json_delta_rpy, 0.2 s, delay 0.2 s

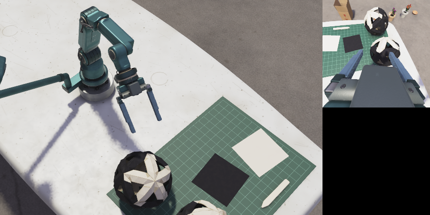R 411 -116 997, 68 -21 -71, -30 -95 0, 80. Camera 917 -587 2027, -40 43 -81, 73 68 0

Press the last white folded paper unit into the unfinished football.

{"done": true}
